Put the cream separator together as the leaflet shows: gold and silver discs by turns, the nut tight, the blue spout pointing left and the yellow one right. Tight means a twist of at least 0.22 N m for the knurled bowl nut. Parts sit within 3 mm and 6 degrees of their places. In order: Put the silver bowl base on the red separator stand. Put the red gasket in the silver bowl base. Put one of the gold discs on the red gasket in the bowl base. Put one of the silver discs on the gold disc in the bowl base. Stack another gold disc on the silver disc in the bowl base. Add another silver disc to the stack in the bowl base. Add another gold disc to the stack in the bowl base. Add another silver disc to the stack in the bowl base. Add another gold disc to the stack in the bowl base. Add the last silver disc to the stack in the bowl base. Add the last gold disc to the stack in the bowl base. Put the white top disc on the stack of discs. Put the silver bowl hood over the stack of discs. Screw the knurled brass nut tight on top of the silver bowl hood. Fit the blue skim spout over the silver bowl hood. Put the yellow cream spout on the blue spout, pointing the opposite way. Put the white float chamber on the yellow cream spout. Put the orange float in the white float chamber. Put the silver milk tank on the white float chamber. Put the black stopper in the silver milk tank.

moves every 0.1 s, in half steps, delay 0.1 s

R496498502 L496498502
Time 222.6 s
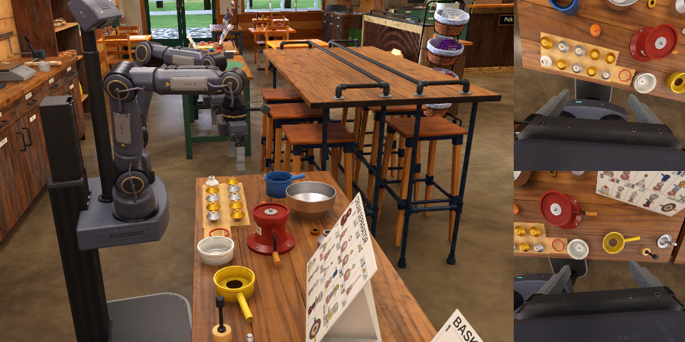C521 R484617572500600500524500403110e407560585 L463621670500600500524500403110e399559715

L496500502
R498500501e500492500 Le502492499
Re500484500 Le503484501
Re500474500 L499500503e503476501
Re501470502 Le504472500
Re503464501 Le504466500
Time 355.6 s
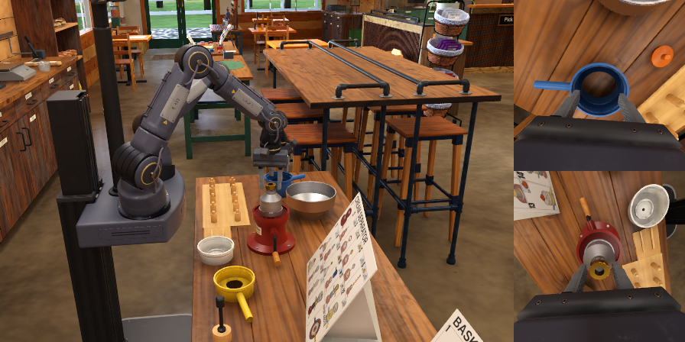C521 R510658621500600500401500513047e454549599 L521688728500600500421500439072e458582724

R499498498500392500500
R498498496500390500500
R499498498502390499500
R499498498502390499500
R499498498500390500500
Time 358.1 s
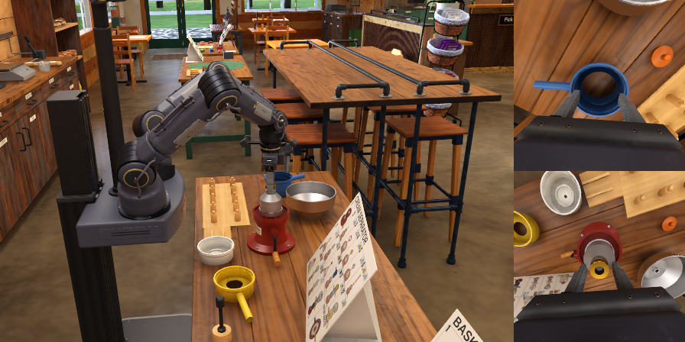C521 R510658621500600500501500600047e474562561 L521688728500600500421500439072e458582724

R499498498500390500500
R499498498500390500500
R497498499500398500500
R497498499502432499500
R497500499502472499500
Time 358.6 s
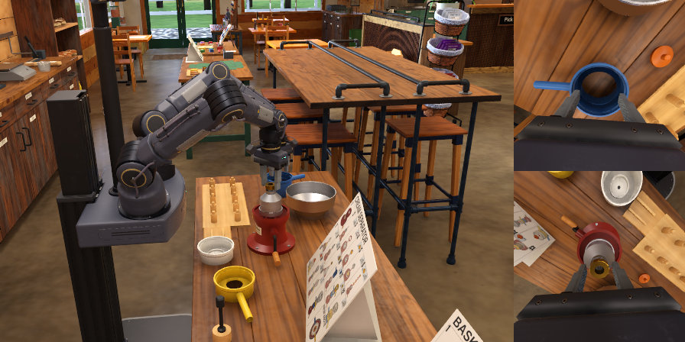C521 R510657621500600500421500561047e478568556 L521688728500600500421500439072e458582724

R497500499500496500500
R497500499500500500460
R499498498500500500460
R499498498500500500460
hold
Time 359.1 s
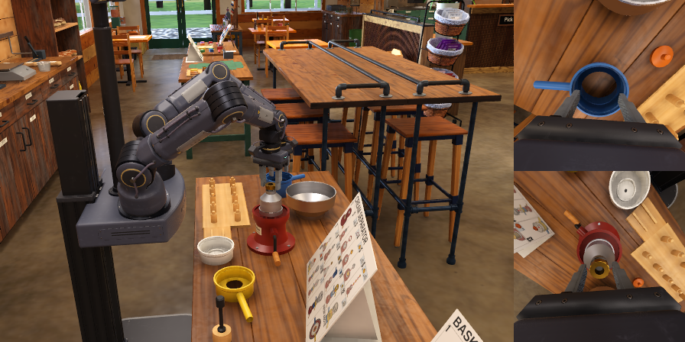C521 R510658621500600500418500557043e479569555 L521688728500600500421500439072e458582724

R497500499500500500464
hold
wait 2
R499500498500544500500
R499500498500588500500
R497500499500610500500
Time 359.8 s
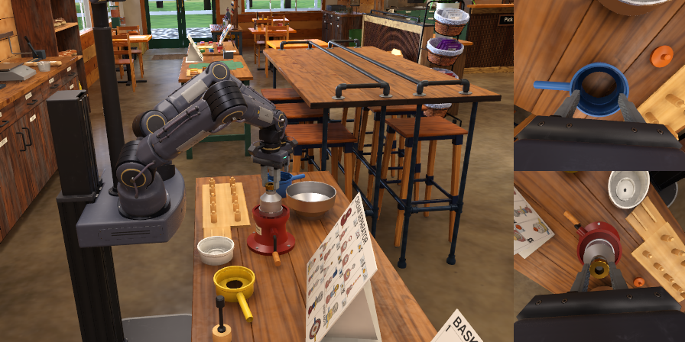C521 R510657621500600500423500564035e478568556 L521688728500600500421500439072e458582724

R497500499500610500500
R497500499500610500500
R499500498500610500500
R499500498500610500500
R497500499500610500500
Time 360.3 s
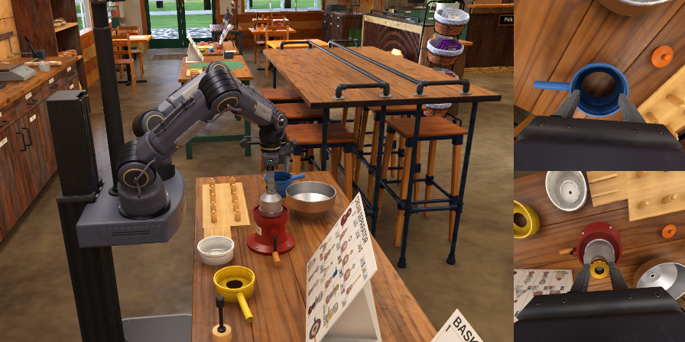C521 R510658621500600500510500599035e475562561 L521688728500600500421500439072e458582724

R497500499500612500500
R497500499500610500500
R499500498500610500500
R499500498500608500500e489488518
R499500498500612500500
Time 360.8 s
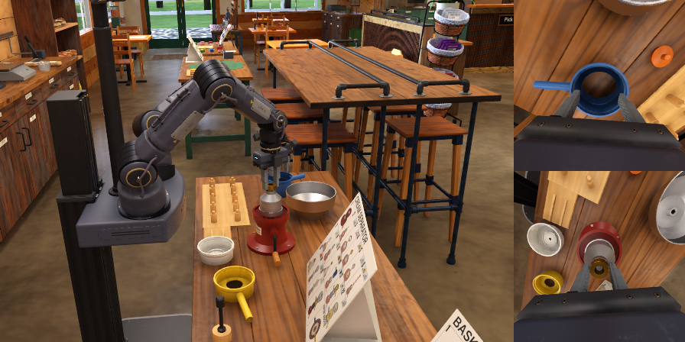C521 R510658621500600500587500548035e471557567 L521688728500600500421500439072e458582724

R499500498499612498500
R497500499499610498500
R499500498500610500500
R499500498500608500500
R499500498499612498500
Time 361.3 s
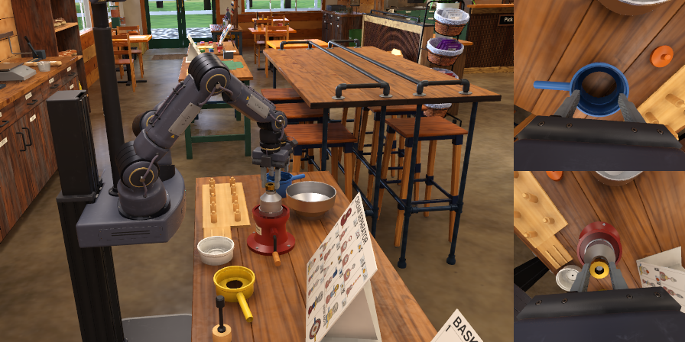C521 R510658621500600500589500455035e467553573 L521688728500600500421500439072e458582724

R497500499499612498500
R498500496500612500500
R498500496500610500500
R499500498500610500500
R497500499500612500500
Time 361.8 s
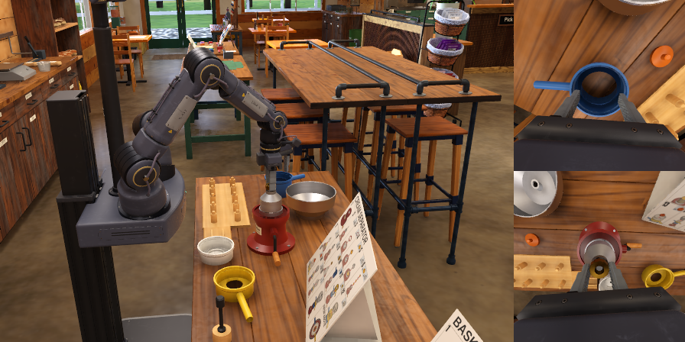C521 R510658621500600500513500401035e463550581 L521688728500600500421500439072e458582724

R497500499500610500500
R496500497500610500500
R496500497500608500500
R496500497500608500500
R497500499500610500500
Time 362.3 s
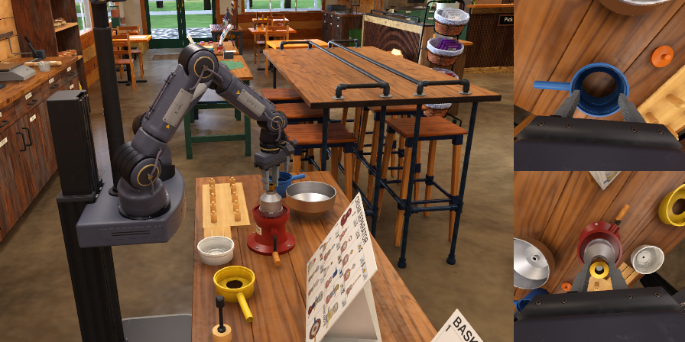C521 R510658621500600500425500434035e458548590 L521688728500600500421500439072e458582724

R499500498500610500500
R499500498500602500512
R499500498500568500500
hold
R499498498500504500500
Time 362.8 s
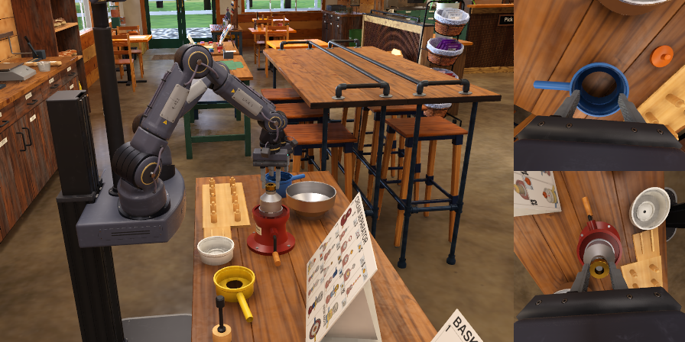C521 R510658621500600500401500514035e453549599 L521688728500600500421500439072e458582724

hold
R496498497
hold
hold
hold
R499500498500456500500
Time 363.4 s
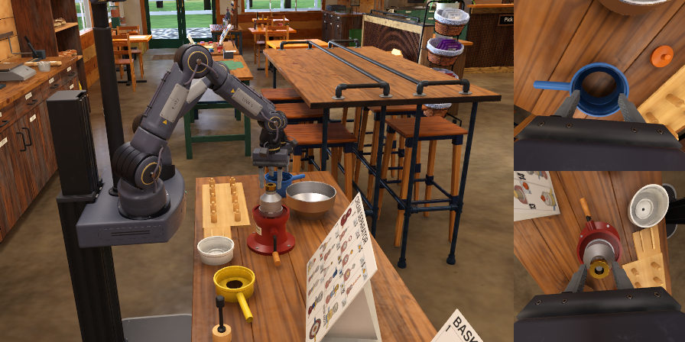C521 R510658621500600500401500516047e453548599 L521688728500600500421500439072e458582724

R499500498500414500500
R499498498500392500500
R497498499500392500500
R497498499500390500500
R498498496500388500500
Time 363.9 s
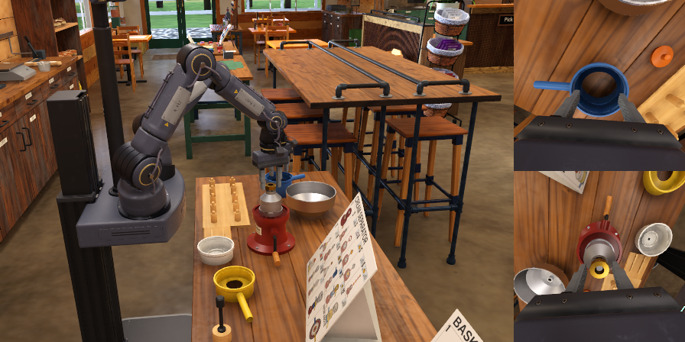C521 R510658621500600500413500451047e457548593 L521688728500600500421500439072e458582724

R498500496500390500500
R499500498500390500500
R497498499501390502500
R497498499500392500500
R498498496500392500500
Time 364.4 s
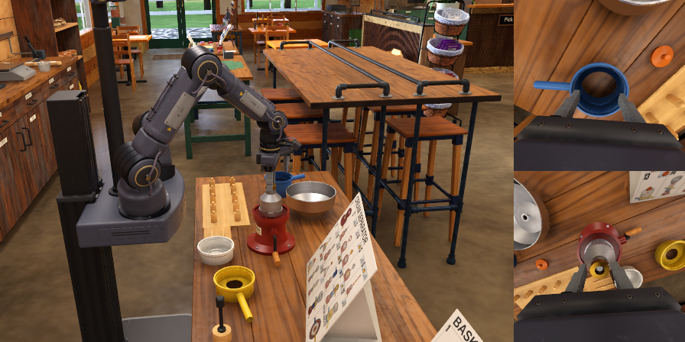C521 R510658621500600500493500400047e461550583 L521688728500600500421500439072e458582724

R499500498500392500500
R499500498500390500500
R497500499500390500500
R496498497500388500500
R497498499500388500500
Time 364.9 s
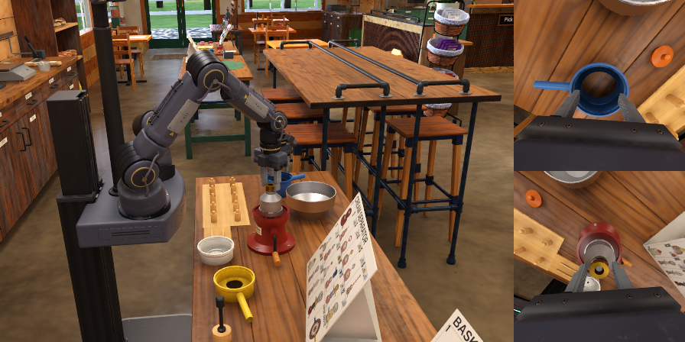C521 R510658621500600500577500437047e466552576 L521688728500600500421500439072e458582724

R498500496500390500500e522520468
R499500498500390500500
R499500498500390500500
R497498499500392500500
R497498499500392500500
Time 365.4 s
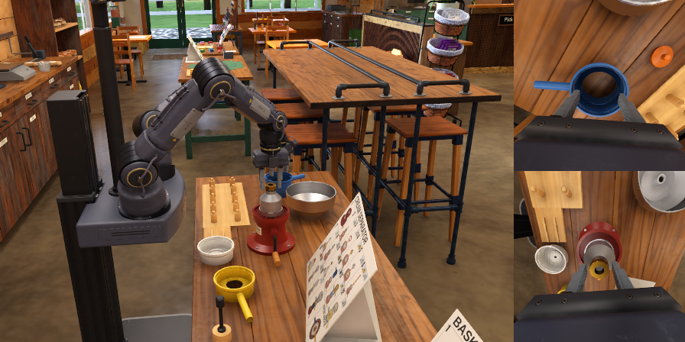C521 R510658621500600500596500530047e470557568 L521688728500600500421500439072e458582724

R497498499500390500500
R499500498500392500500
R499500498500390500500
R497500499500390500500
R497498499500388500500
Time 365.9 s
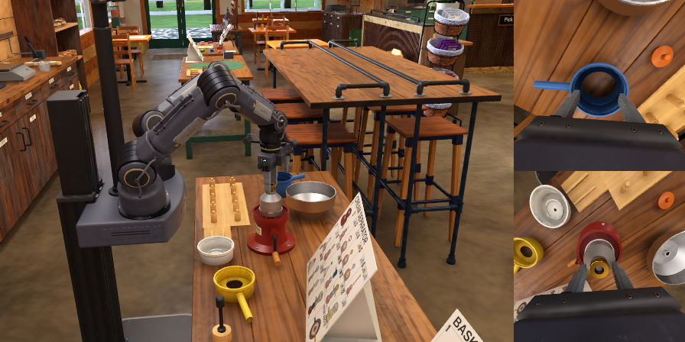C521 R510658621500600500531500595047e474561562 L521688728500600500421500439072e458582724

R497498499502392499500
R499498498502392499500
R498500496500390500500
R496500497500396500500
R497500499500434500500
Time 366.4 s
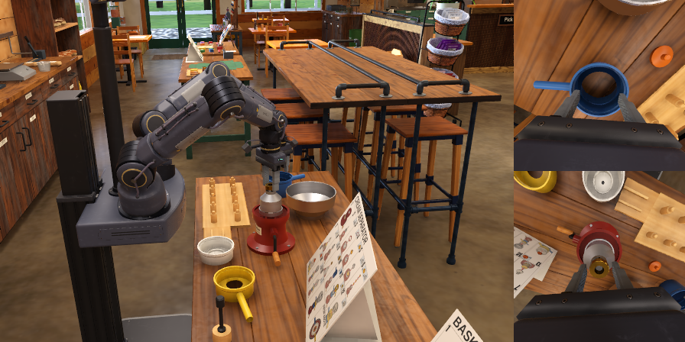C521 R510658621500600500438500579047e478567557 L521688728500600500421500439072e458582724

R497500499500472500500
hold
R499498498500500500460
R499498498500500500460
R497498499500500500460
hold
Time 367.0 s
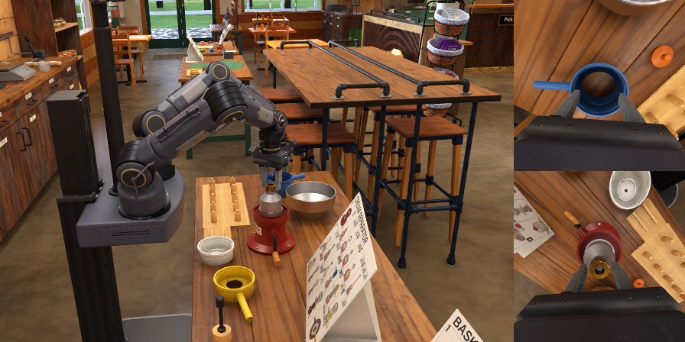C521 R510658621500600500418500557047e479568555 L521688728500600500421500439072e458582724

hold
R499498498500500500464
hold
hold
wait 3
R499498498500544500500
